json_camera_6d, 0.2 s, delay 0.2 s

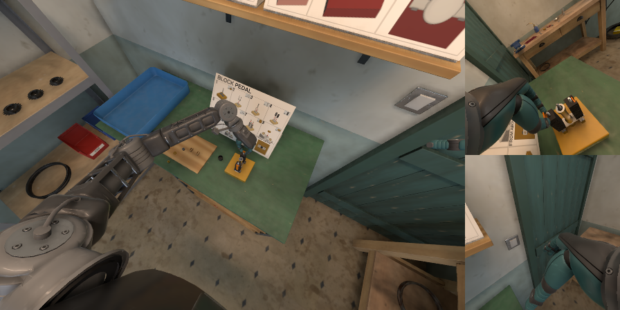R 415 -17 268, 0 -15 99, 100 1 0, 96, tips 15 -12 123, 21 106 124, 4 106 125, -13 107 122. L 57 -17 721, 0 48 88, -87 -43 23, 4, tips 15 -32 124, 16 -58 126, 7 -45 63, -10 -43 56. Base. Head 31 64. Camera 775, 0 -44 -90
{"right": {"position": [0.415, -0.017, 0.268], "rotation": [0.008, -0.988, -0.152, 1.000, 0.009, -0.001], "gripper": 0.096, "thumb": [0.015, -0.012, 0.123], "index": [0.021, 0.106, 0.124], "middle": [0.004, 0.106, 0.125], "ring": [-0.013, 0.107, 0.122]}, "left": {"position": [0.057, -0.017, 0.721], "rotation": [-0.493, 0.761, -0.422, -0.870, -0.434, 0.234], "gripper": 0.004, "thumb": [0.015, -0.032, 0.124], "index": [0.016, -0.058, 0.126], "middle": [0.007, -0.045, 0.063], "ring": [-0.010, -0.043, 0.056]}, "base": [0.000, 0.000, 0.000], "head": [0.533, 1.115]}

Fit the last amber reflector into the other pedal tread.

{"right": {"position": [0.415, -0.017, 0.268], "rotation": [0.008, -0.988, -0.152, 1.000, 0.009, -0.001], "gripper": 0.096, "thumb": [0.015, -0.012, 0.123], "index": [0.021, 0.106, 0.124], "middle": [0.004, 0.106, 0.125], "ring": [-0.013, 0.107, 0.122]}, "left": {"position": [0.057, -0.017, 0.720], "rotation": [-0.493, 0.762, -0.420, -0.870, -0.434, 0.234], "gripper": 0.017, "thumb": [0.015, -0.022, 0.124], "index": [0.015, -0.069, 0.126], "middle": [0.007, -0.044, 0.068], "ring": [-0.010, -0.041, 0.060]}, "base": [0.000, 0.000, 0.000], "head": [0.533, 1.115]}
